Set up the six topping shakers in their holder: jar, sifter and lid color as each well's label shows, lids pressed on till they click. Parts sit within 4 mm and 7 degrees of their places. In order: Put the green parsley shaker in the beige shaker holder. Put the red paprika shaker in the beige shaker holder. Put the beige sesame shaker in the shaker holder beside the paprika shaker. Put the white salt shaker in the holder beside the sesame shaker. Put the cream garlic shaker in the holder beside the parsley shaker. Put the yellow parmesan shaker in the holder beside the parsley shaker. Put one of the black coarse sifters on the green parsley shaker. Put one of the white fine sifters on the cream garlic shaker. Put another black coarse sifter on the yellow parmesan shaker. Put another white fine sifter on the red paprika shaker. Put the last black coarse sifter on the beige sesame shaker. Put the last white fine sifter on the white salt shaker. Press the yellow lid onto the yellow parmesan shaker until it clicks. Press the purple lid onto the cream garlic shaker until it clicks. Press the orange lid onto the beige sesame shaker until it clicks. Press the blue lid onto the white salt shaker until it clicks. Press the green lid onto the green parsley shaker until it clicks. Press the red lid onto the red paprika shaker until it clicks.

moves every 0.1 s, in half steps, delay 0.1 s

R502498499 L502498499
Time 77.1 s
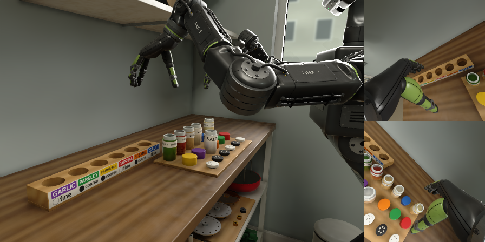C512 R540521529500600499405500530096t515488623i521606624m504606625r487607622l472604602e609501577 L481514440500600500595500470096t515512623i521394624m504394625r487393622l472396602e532510377

R506498511 L500504489501502504500
R511498526 L495514472501508510500
R518498545 L490528453504514518500
R522498562 L486540437506518523500
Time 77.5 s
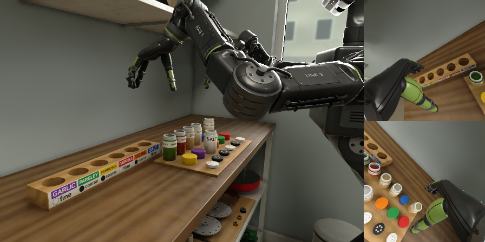C512 R542521535500600499405500530096t515488623i521606624m504606625r487607622l472604602e615501580 L479517434493600501593507465096t515512623i521394624m504394625r487393622l472396602e535515369

R523498572 L482546426507520525500
R525496578 L479548421507522527500
R526498580 L479550421508524529500
R527500582 L479552421508524529500
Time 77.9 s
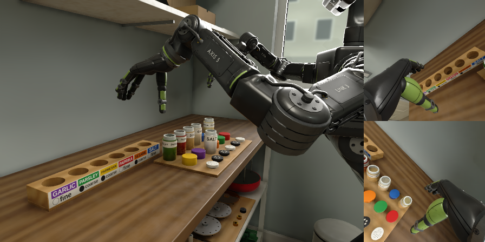C512 R547521552500600499405500530096t515488623i521606624m504606625r487607622l472604602e630503583 L474528418473596510582528451096t515512623i521394624m504394625r487393622l472396602e550524349

R525498578502500499500 L477552421508522529500
R523498570 L477550421508522529500
R517498555 L477548423507522527500
R513498538 L479542429507522525500
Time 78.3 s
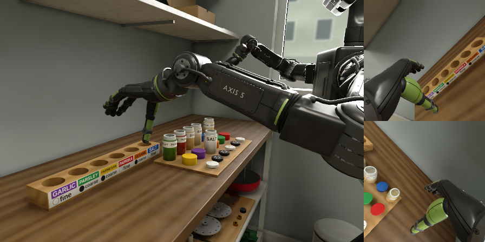C512 R551521567500600500404500530096t515488623i521606624m504606625r487607622l472604602e639504584 L469539403458589519567544441096t515512623i521394624m504394625r487393622l472396602e563525337

R508498523 L483534445505516521500
L488524460503510516500
L495512479503506509500e504512501
L499504492e502502499
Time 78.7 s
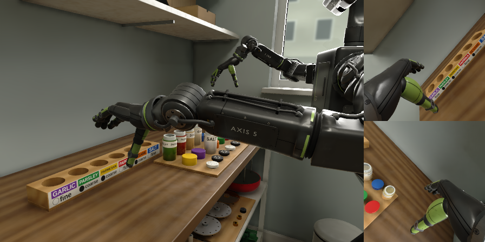C512 R552521571500600500404500530096t515488623i521606624m504606625r487607622l472604602e642504584 L464546391449581528553556437096t515512623i521394624m504394625r487393622l472396602e570526333

hold
hold
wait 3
R504496499 L504496501
L504494501
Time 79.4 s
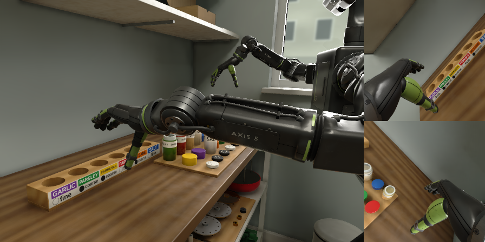C512 R552521571500600500405500530096t515488623i521606624m504606625r487607622l472604602e642504584 L464546391448581528553556437096t515512623i521394624m504394625r487393622l472396602e570526333

hold
hold
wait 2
Li501500500r500511501l500502501
Li502500500m501500500r500542494l502524507
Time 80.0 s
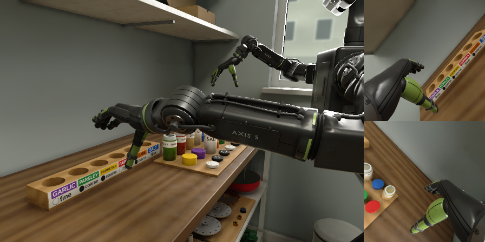C512 R553521571500600500405500530096t515488623i521606624m504606625r487607622l472604602e642504584 L465545391448581528553556437096t515512623i521394624m504394625r488396622l472396603e570526333

Li502500500m502500500r502563467l506554496
Lr503551448l507561468
Lr502523457l505538455
Ll501510466
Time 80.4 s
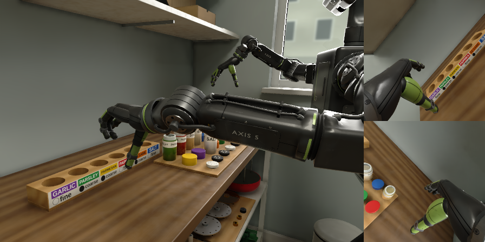C512 R553521571500600500405500530096t515488623i521606624m504606625r487607622l472604602e642504584 L465545391448581528553556437096t515512623i523394624m506394625r490461575l479462577e570526333

Ll500499484
Lr500500498
Lr500499496l501500496 B500502496
Lr500500498 B499507485
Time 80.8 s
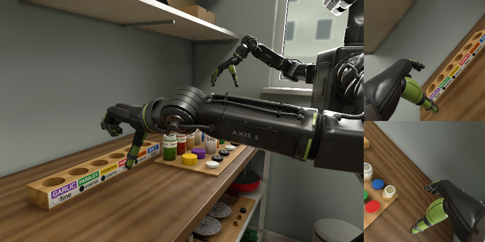C512 R553521571500600500405500530096t515488623i521606624m504606625r487607622l472604602e642504584 L464545392448581528553556436096t515512623i523394624m506394625r490460569l479461561e570526333

Lr500500498 B499514470
Lr500500499 B498521456
B498527445
B498531436
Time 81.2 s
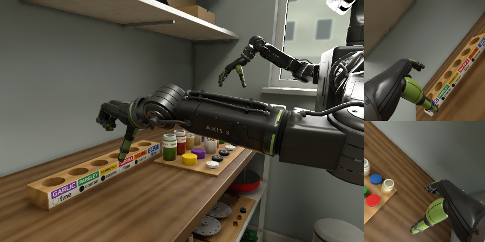C512 R567521572500600500409500542096t515488623i521606624m504606625r487607622l472604602e657504573 L457545406452581535544556430096t515512623i523394624m506394625r490460567l479461559e554526333

B498532431
B498533429
R503500501 B498532432
B498530437
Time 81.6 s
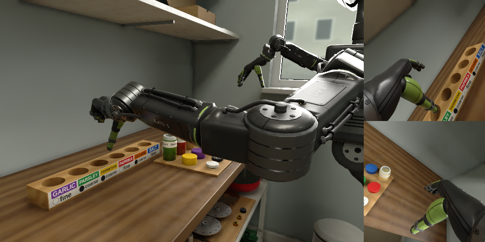C512 R591520569500600500420500560096t515488623i521606624m504606625r487607622l472604602e679504551 L447545430461581544529556422096t515512623i523394624m506394625r490460567l479461559e527526339

B499526445
B499520457
B499514471
B499507485
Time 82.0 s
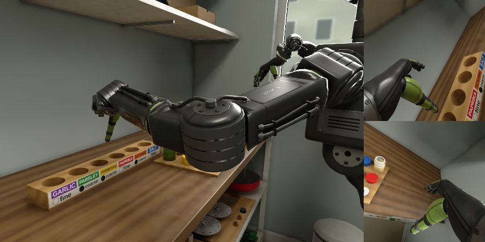C512 R604520564500600500429500570096t515488623i521606624m504606625r487607622l472604602e689504537 L444546445467581549519556419096t515512623i523394624m506394625r490460567l479461559e513526345

hold
hold
hold
hold
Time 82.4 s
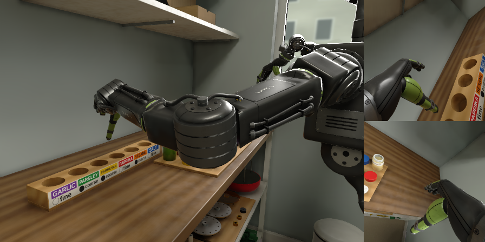C512 R606521565500600500430500571096t515488623i521606624m504606625r487607622l472604602e691504534 L444545448468581549517556419096t515512623i523394624m506394625r490460567l479461559e510525346

hold
L519502506494498496500t500494501i500510501m500507500
L541504520488496489500t500488501i500515501m500512500
L564506531480496486500t500488501i501513500m500512500
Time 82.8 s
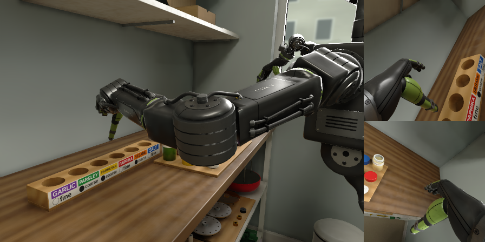C512 R606520564500600500430500571096t515488623i521606624m504606625r487607622l472604602e691504534 L448546450470584545520552417089t515506624i523404626m506400625r490460567l479461559e509523346

L579512538477494483500t500489500i501504500m500511500
L585514544474492480500t500495500i500503500m500505500
L588516545471492478500t500495500i500504500r500499499
L588516545471492478500t500483500i499510500m500507499r500500497l500500498
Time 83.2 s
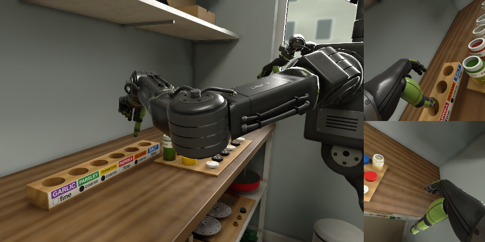C512 R606521564500600500430500571096t515488623i521606624m504606625r487607622l472604602e691504534 L464550457480594529529534410071t515496624i524410625m506410625r490460567l479461559e507523350

L588514545473490478500t500499500i500499500m500501500r500500499l500500501
L582514541474492480500i500497500l500500501
L574512536477494483500
L555510525483496487500
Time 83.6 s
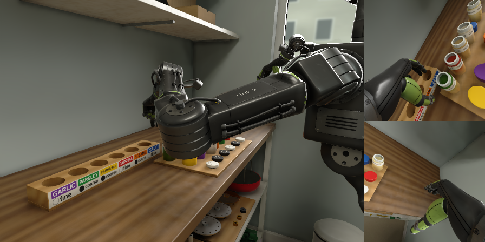C512 R606521565500600500430500571096t515488623i521606624m504606625r487607622l472604602e691504534 L485554467495600506539507408067t515494624i524412625m506411625r490460566l479461560e501530369

L538506517488498489500
L519502506494498494500
L506500500
hold
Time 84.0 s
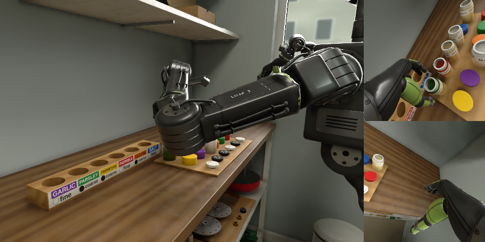C512 R606521565500600500430500571096t515488623i521606624m504606625r487607622l472604602e691504534 L490555470500600500541500409068t515495624i524411625m506411625r490460566l479461560e500531375

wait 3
L499498498
L499498496
hold
hold
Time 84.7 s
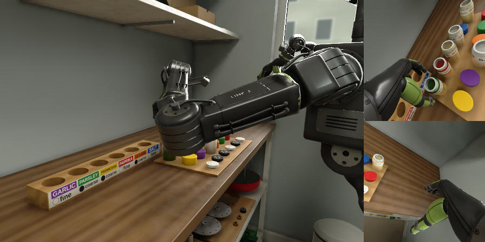C512 R606521565500600500430500571096t515488623i521606624m504606625r487607622l472604602e691504534 L490555469500600500541500409068t515495624i524411625m506411625r490460566l479461560e500531374

R501498497
hold
L500508500t500495500i500505500m500505500
L501526502
L501538502499500503500t500495500i500505500m500505500
L502540499t500495500i500505500m500505500
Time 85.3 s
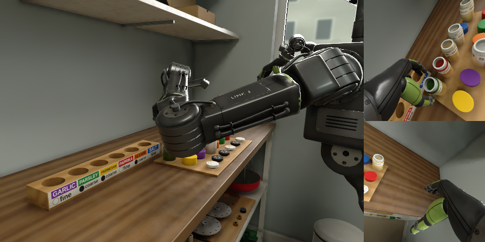C512 R606521565500600500430500571096t515488623i521606624m504606625r487607622l472604602e691504534 L490559470500600500540500409060t515491624i524416625m506415625r490460566l479461560e501533374

L502534499t500496500i500505500m500505500
L499524498t500496500i500505500m500505500
L499514498t500496500i500505500m501505500
Lt500496500i500505500m501505500
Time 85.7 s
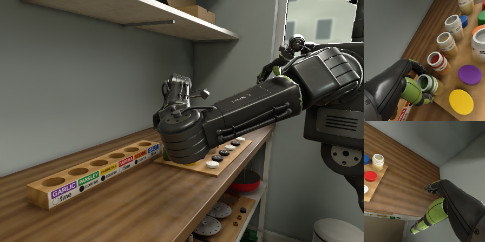C512 R606521565500600500430500571096t515488623i521606624m504606625r487607622l472604602e691504534 L490566470499600500540500409050t515486624i524422625m506421625r490460566l479461560e502535373

Lt500501500i501500500m500505500
Lt500499500i500501500m500501500
Lt501489499i499505500m500504499r500499499l500500499
L501498497t501478496i499510498m500508497r500500497l501500497
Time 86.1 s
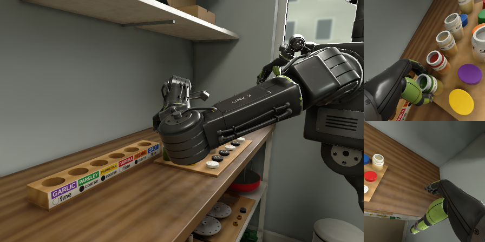C512 R606521565500600500430500571096t515488623i521606624m504606625r487607622l472604602e691504534 L490566470499600500540500409047t515486624i524423625m506424626r490460566l479461560e502535373

L501486497t502473494i499513497m499512496
L499468496r500500497l501499497
L484452484t502474494i498514498m500513497r500500497l501500498
L461450463500498500500l500500498
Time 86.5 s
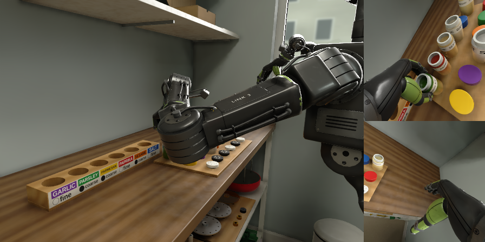C512 R606521565500600500430500571096t515488623i521606624m504606625r487607622l472604602e691504534 L490563470499600500540500409043t515483624i524424625m506425625r490460563l479461557e502534374

L440458445502496499500r500500497l500500498
L428474434502496499500
L424486429500496500500i499514497r500499497l500499498
L422490430500494500500
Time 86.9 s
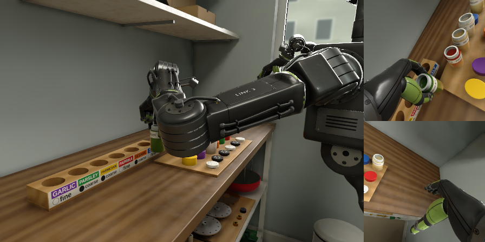C512 R606521565500600500430500571096t515488623i521606624m504606625r487607622l472604602e691504534 L478555460499600500543501409043t515483624i524424626m506425625r490460559l479460554e502528365

L420490430500494500500
L422492430500496500500t502473494r500499499l500499498
L424492429500496500500e507480472
L424492429500494500500e502478482
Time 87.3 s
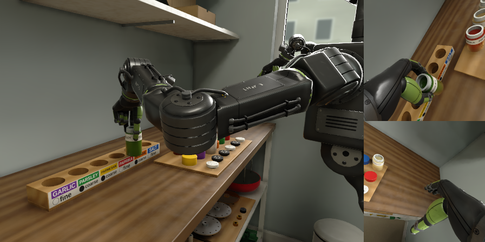C512 R606521564500600500430500571096t515488623i521606624m504606625r487607622l472604602e691504534 L458554442500600500546500411043t515483624i524424625m507425625r490459557l478459552e504522355

L422492430500494500500r499499499
L423492432500494500500
L429494436
L435496440499496503500
